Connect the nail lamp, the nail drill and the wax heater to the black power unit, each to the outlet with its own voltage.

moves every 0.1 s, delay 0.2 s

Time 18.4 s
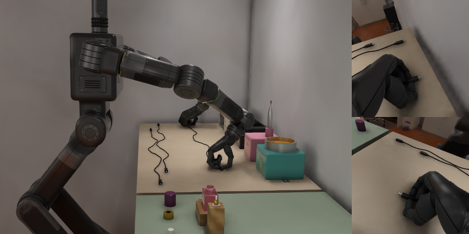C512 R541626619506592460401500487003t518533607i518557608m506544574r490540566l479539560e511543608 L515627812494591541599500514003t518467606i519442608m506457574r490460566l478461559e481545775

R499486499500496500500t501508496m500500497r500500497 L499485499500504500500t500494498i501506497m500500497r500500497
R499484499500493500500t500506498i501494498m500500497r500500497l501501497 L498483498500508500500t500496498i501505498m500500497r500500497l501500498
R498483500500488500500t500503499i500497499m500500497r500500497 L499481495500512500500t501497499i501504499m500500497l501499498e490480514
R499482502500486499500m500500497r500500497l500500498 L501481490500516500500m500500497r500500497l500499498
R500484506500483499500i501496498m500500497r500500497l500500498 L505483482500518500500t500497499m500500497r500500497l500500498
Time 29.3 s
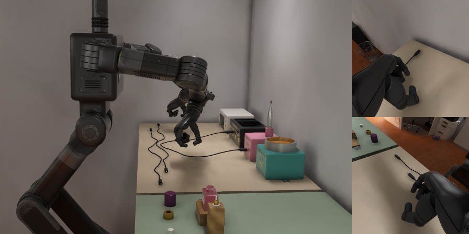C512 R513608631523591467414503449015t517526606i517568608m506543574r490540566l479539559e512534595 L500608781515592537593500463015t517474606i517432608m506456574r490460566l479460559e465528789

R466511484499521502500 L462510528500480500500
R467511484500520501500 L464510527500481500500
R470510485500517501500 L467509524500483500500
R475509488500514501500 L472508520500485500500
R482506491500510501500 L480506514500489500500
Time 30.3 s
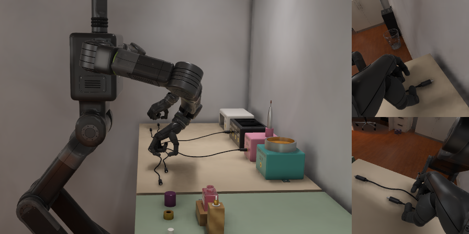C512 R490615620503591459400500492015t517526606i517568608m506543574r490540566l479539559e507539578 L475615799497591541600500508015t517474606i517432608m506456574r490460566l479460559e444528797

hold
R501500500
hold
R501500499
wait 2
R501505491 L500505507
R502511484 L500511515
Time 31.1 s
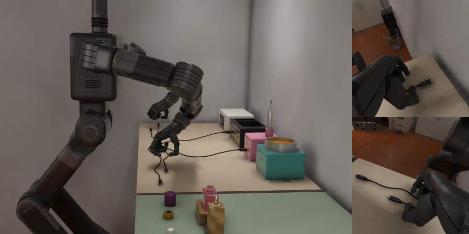C512 R490615621503591459400500492015t517526606i517568608m506543574r490540566l479539559e507539578 L475615799497591541600500507015t517474606i517432608m506456574r490460566l479460559e444528797

R502517479501500500500 L500516520
R502519481 L500517518500499500500
R501519486 L500518512
R501518493 L499518506
R500515497 L500514501
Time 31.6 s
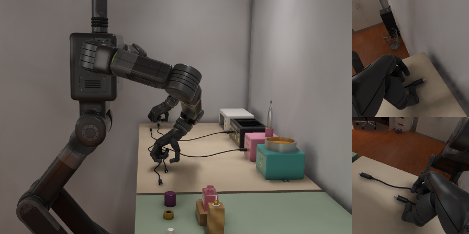C512 R491621614503591460400500492015t517526606i517568608m506543574r490540566l479539559e505541574 L475621805497591541600500508015t517474606i517432608m506456574r490460566l479460559e446529796

R500511499t500503500i500497500 L499510500t500497500i500503500
Rt500505500i500495500 Lt500495500i500505500
Li501505500
R499502499i501495500 L499501499i501505500
Ri500495500 Li500505500
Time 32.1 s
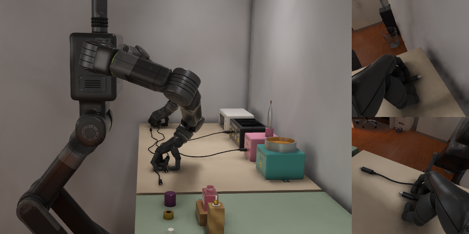C512 R492627613503591460400500492012t518527606i518566608m506543574r490540566l479539559e504544574 L475627807497591541600500508013t518473606i517434608m506456574r490460566l479460559e449532795

Rt499502500 Lt499498500i500504500
Rt499502500i500496500 Lt499498500i500504500
Rt499503501i500496501 Lt499497500i500504500
Rt499504501i500496501 Lt499496501i500504501
Ri500496501 Lt499496501i500504501
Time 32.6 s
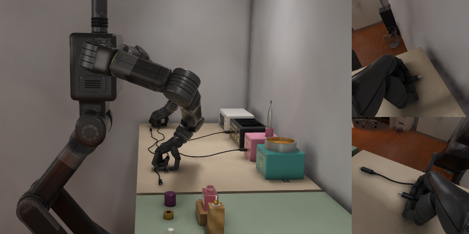C512 R492627613503591460400500492005t518531606i518560607m506543574r490540566l479539559e504544574 L475627807497591540600500508006t518469606i518440607m506456574r490460566l479460559e449532795

Rt499501499i500499499 Lt500499500i500501500
Rt500504497i501496497m500500498r500501498l500501498 Lt500496497i501504497m500500498r500500498l500500499
R500499499t500508496i501493495m500500497r500500497l501500497 L500499499t501492495i502507495m500500497r500500497l500500497
R500494499i501492496m500500497l501501497 L500493499m500500497
R500488499500498500500t501508497i502492497m500500497r500500497l501501498 L500487499500502501500t500492497i501508496m500500497r500500497
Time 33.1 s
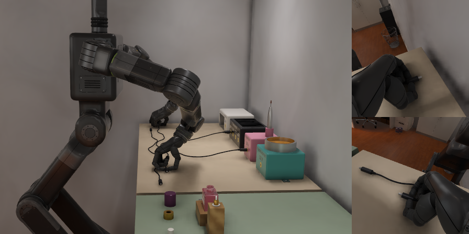C512 R491627613503592460400500492002t518534605i519557607m506543573r490541565l478539558e504544574 L475627807497591540600500508002t518466606i519443607m506456573r490460565l479460559e449532795

R499485499500495500500t501506498i501494498m500500497r500500497l501501498 L499484499500506500500t500495499i500506498m500500497r500500497l501499498
R500484499500490500500t501503499i501497499m500500497l500500498 L501483496500511500500t500498499i500504499m500500497l501499498
R503483498500486500500m500500497r500500497l500500498 L504482492500515500500t500497499m500500497r500500497l500499498
R509483498500483500500m500500497l500500498 L512482482500518500500m500500497l500500498
R517485497500482500500m500500497r500501497l500501498 L520484470501519500500m500500497r500499497l500500498e511496498
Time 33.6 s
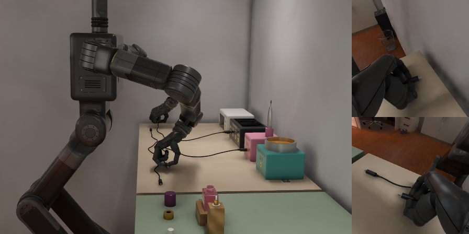C512 R492621613507591460401500483001t518534606i519557608m506543568r490540561l479540555e505541574 L476621807500592540600500499001t518466606i518443608m507456568r490460561l479460555e445530796

R524488496500480500500 L529487459501520500500
R530490495500479500500 L534489454500521500500m500499498l500499499
R533491495500479500500i500496498m500501499r499501499l500501499e506485510 L535491452500520501500t501496498m500499498r499499499l500499499
R533491495500480500500e506484511 L535491451500520500500t501497498
R532491494500480499500 L535491451500520500500r499499499
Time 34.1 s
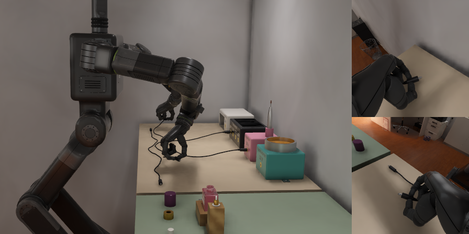C512 R502615611518592465412500453002t518534606i519557608m506543565r490541558l479541552e508535577 L488615791513591538594500467002t518466606i518443608m507455564r491459558l479459552e451529795

R532492494500480499500 L536491451500520500500r500499499
R532493494500480499500 L535492452500520500500
R532494494500479500500 L535493451500520500500
R532495495500479500500 L535496452500520500500e539501472
R532498495500479500500 L536498451499520500500
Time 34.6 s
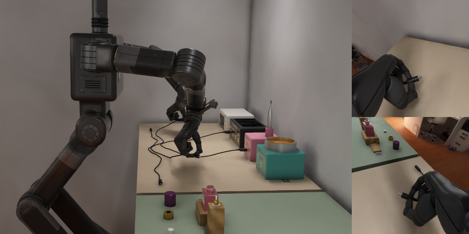C512 R518612610529592472431500427002t518534606i519557608m506544564r490542557l478542552e510529580 L506612768524591532579501439002t518466606i518443608m507455563r490458557l478458552e470531786

R532501494500480499500 L536501451499521500500
R532504494500480500500 L535503452500520500500
R532505494500480500500t501504497r500501499 L534505452500520500500
R533506495501479500500t500504498m500501499 L535506452500520500500
R532507494501479499500t500505497 L535506452500521500500
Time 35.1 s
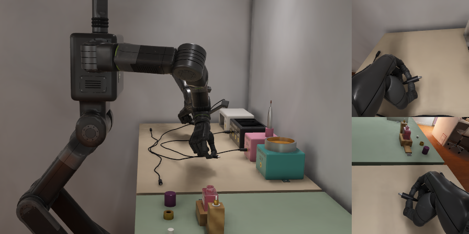C512 R534612608536592483459500409002t518534606i519557608m506544564r490542557l478542552e510525581 L523612745533592523555501416002t518466606i518443608m507455563r490458556l478458552e488532772

R532507494500479499500i501495497e496506489 L535507452500521499500
R531506494500480499500t500506497i501494497e496510489 L534506454499520499500t500496498i501505497
R529506495500481500500t501507496i502493496r500501499e494512485 L533506456499519500500t500495498i501506497
R526505496500484500500t501508496i502492496e495509488 L529505461500517500500t500494497i501507496
R522504496500486500500e496506491 L525504467500514500500t500493496l500500499
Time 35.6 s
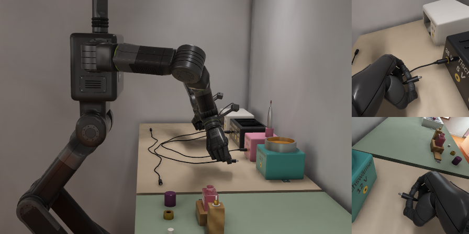C512 R550616606540592496492500400002t518534606i519557607m506545563r490542556l478542551e509526578 L540616722538592510524501403002t518466606i519443607m507455563r490458556l478458552e500535754

R516503498500490499500t501507497i500493497l500500499e498501496 L516503477500510499500t501492496i502508496r500499499
R508500498t501504498i500496498 L508500489t501493497i501507497
Rt501503499i500497499 Lt501496499i501504498m500500499
Rl500500501 Lt500497499
Rr500500501 L499499500m500500501
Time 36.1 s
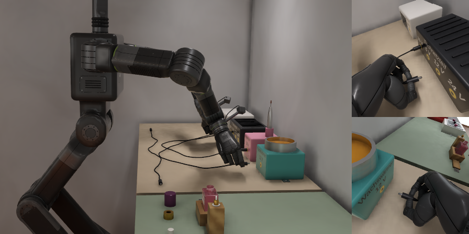C512 R559618605540592503509500400002t518534606i519557608m506545563r490543556l478542551e508528575 L550618710540592504507501400002t518466606i519443608m507455563r490457556l478458551e504536743

Ri500496498l501500501 Lm500500501r500500501l500500501
hold
R499499501
hold
hold
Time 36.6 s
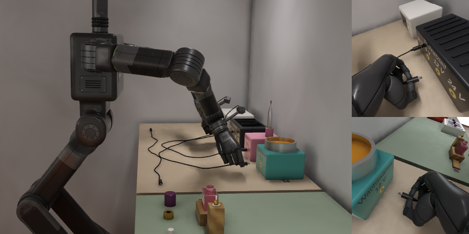C512 R559618605540592503509500400003t519534606i518557608m506545563r490543557l478542552e508528575 L550618710540592504507501400002t518466607i519443608m507455563r490457557l478458551e504536743

hold
R507501502501499500500 L508501501499497500500
R515504504501498500500 L517504502499494500500
R520504504 L522504502499494501500
R519502503 L520503501
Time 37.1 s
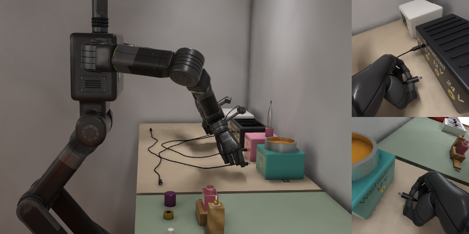C512 R560618605540592504509500400003t519534606i518557608m506545563r490543557l478542552e508528575 L551618711540592504510500400002t517466607i519443608m507455563r490457557l478458552e504536743

R515499502 L515500501500498500500
R510498501 L509499501
R506498501 L506498501
R505499501 L505499501
R505499501 L505499500
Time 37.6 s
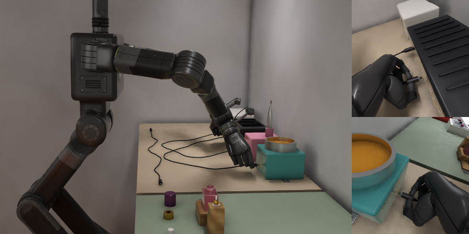C512 R568619606539592505510501401003t519534606i518557608m506545563r490543557l478542552e509530579 L559619711539592506515500401002t517466607i519443608m507455563r490457557l478458552e505538738

R504499501 L504499501t501496498i500503498l501500500
hold
Rt500505498i501495498 Lt502495497i500504498
R501499500t500506497i501494497r500500499 Li501506497r500500499
Rl500500499 Lt502494497
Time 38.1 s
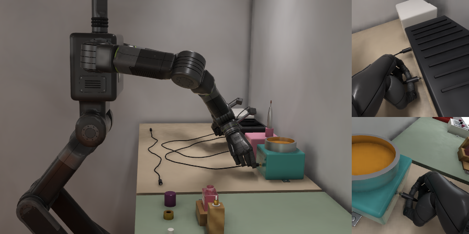C512 R569619607540592505510501401002t518534606i518557608m506545563r490543557l478542552e509530580 L561619711539592506515500401002t517466606i518443607m507455563r490457557l478458552e506538737

Rt501507496i501493496 Lt502493497i501507497m500500499
R503499501t502513493i503487492m500499501r500500501l500499500 L503499500t503487493i503513493m500500501r500500501
R505498501t503521487i504481486 L506498500t504479487i505519487
R508498502t503523486i505479485 L509498500t504477485i505521485m500500501r499500500
R510498502t504523486i505478485m500500499r500500499l500501500 L510498501t504476485m500500499
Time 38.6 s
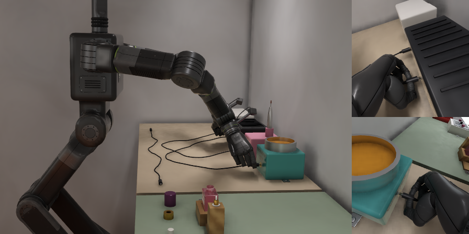C512 R570619607539592504510501401001t518535605i519557607m506545563r490543556l478541551e509531580 L561619711539592506515500401001t518465606i519444607m507455563r490457557l478458551e506538737

R511498502i505478484m500501499 L511498501i505522485
R511498502 L512498502i505522484r500500499
R510498502 L510498501l500500499
hold
hold
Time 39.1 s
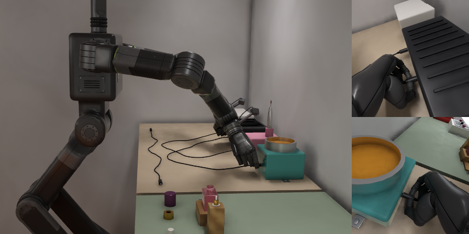C512 R572619607539592504510501400000t517536605i518557608m506545563r490543556l478542551e510531582 L563619711538592506515500401000t516464606i518443608m507455563r490457556l478458551e506539735

R504498501t505521487i505479485 L505498501t506479486i505521485
R500498501t504517490i504482489 L501498501t505483490i504518489
R498498501t503514492i503484491 L498498501t505485492i503516491
R496499501t503513493i503486492 L497499501t504487493i503514492
R496499501t503511494i503487493 L497499500t504488494i503512493
Rt502510495i502488493 Lt503489494
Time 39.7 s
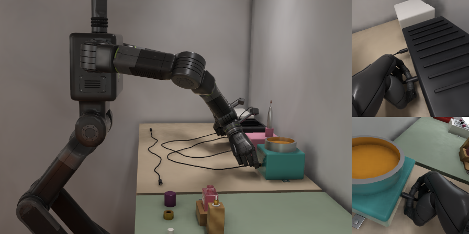C512 R571619607540592505510501400000t518536606i519557608m506545563r490543556l478542551e510531581 L563619711539592506515500401000t517464606i519443608m507455563r490457556l478458551e506538736

Rt501506497i502492496 Lt503490494i502511494
Rt500503498i501495497m500500499l501500499 Lt502492496i502509496
Rt499504498i499493496 Lt502493496i501507496
R499498501t500506497i500492495 Lt502496498i501505498
R501499500t500508497 L501499501
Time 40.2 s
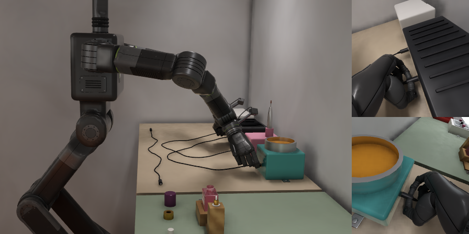C512 R571619607540592505510501401002t520535606i520557608m506545563r490543556l478542551e509531580 L563619711539592506515500401001t518465606i519443608m507455563r490457556l478458551e506538736

Rt500504498i501496498 Lt500498499i500502499
Rt501500500i501500500 Lt500499500i500501500
R499498500t500499500i500501500 L500498500t500501500i500499500
R499497500t500498500i500502500 L500497500i500499500
R498493500t500497500i500502500 L499494500t501502500i500498500
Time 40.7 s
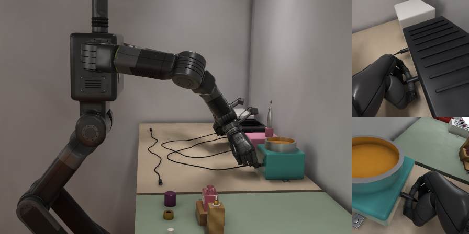C512 R571619607540592505510501401002t519534606i519557608m506545562r490543556l478542550e509531581 L563619711539592506515500401002t518466606i518443608m507455563r490457556l478458551e506538736

R496488500t500497501i500503500 L496489500t501503500i500498499
R490482496500503500500t500495501i499506500m500499502r500499502l500499501 L490483502500498500500t500505501i499494499m500500501r500500501l500500501
R482476489500509500500t499494500i499508500m500498506l500499503 L483479507500493500500t499507501i499491500m500501505r500502504l500501503
R473475485500514500500m500498507r500498506l501498506 L477478511500488500500t499505500i499493500m500502507r500501503l501503504
R467478484499518500500t498498499m500499507r500499504l500499504 L472479515500485500500t499502499m500502508r500502506l501501504
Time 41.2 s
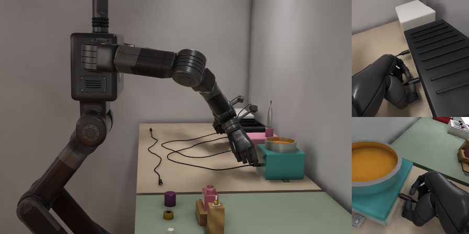C512 R570616607540592504509501400009t519530607i519562608m506545562r490543556l478542550e509528579 L562616711539592506515500401008t519470607i518439607m507455563r490457556l478458551e506536738

R463485487499520500500i499501500m500500506 L468483517500484500500m500500506r500501505
R461491489500522500500m500501505r500500502l500500502 L467488520500483500500r500500504l500500502e494493519
R459495491500522500500 L465494521500482500500m500499502r500500502l500500502e495490516
R458498491500522500500r500500502 L464497522500482500500r500500502e495487516
R458499492499521500500r500500502l500500502e497503493 L464499521500482500500r500500502l501500502e495487514
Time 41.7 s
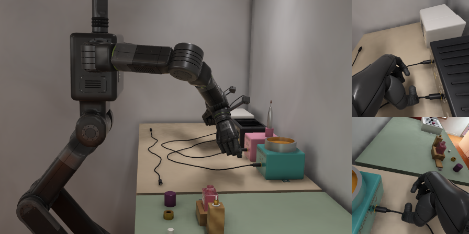C512 R555607599540592493481500402015t517525606i517568608m506543573r490541562l478540556e507524572 L549608718537592514537500407015t517474606i517432608m507457573r490460563l478460556e504532746

R458500492500521501500r500500502 L464500522500482500500r500500502e493491517
R458500493500521501500r500500502 L464500522500482500500
R458500492500522501500 L463500522500483501500l500500501
R458500492499522500500r500499501l501499501 L464500522500483501500
R459499492500521500500e493504488 L464500522500482500500e488495520
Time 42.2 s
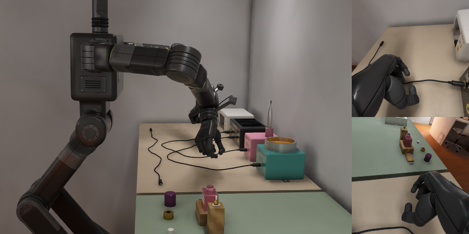C512 R535607595535592480449501414016t517525606i517568608m506544574r490541565l478540558e504526568 L532607729532591525562499422015t517474606i517432608m507456574r490459566l479460558e501527754

R459500492500521500500e494496490 L464500522500482500500e488492520
R459500492500521500500e493495489 L464499522500482500500e487493520
R459500491500522500500e491498486 L464500522500483500500
R459501492500522501500e488505483 L464502522501482500500
R459503491500522501500 L464504522500482501500
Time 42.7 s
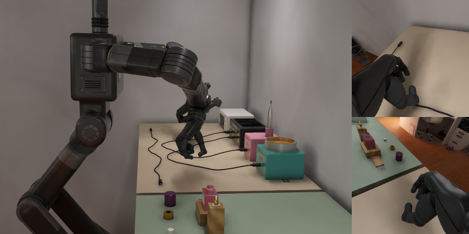C512 R516607590526591469422500437016t517525606i517568608m506544574r490540566l479539559e501526562 L515607739524592532582499443015t517474606i517432608m507456574r490459566l478460559e494526765

R459505491500521501500 L464505522500482501500
R458507491500521500500 L464507522500483500500
R459509491500521500500 L465509522501483500500
R460510491500521500500 L466510521500483500500
R462511491500520500500 L468510520500484500500
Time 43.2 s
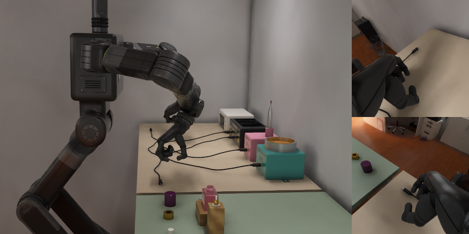C512 R496609586513591462405500467016t517525606i517568608m506544574r490540566l479539559e494529553 L498610750513592538595500468015t517474606i517432608m507456574r490459566l478460559e483527777

R466509493500518500500 L473508517500487500500
R471508494500515501500 L477507515500489500500
R480505495500510501500 L484505510500492500500
R490503497500505500500 L491502505
hold
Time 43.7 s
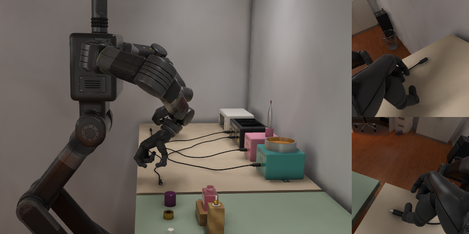C512 R479614582501591459400500498016t517525606i517568608m506544574r490540566l479539559e485533543 L483614759504591540600500492015t517474606i517432608m507456574r490459566l478460559e471529786

hold
R500499500
hold
hold
L500500500
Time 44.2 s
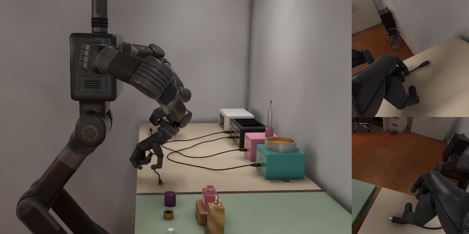C512 R476615581499591459400500502016t517525606i517568608m506544574r490540566l479539559e483533542 L481615760502591541600500496015t517474606i517432608m507456574r490459566l478460559e469529787

L501500501
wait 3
B500500501
B500500511
B500500528
B500500544
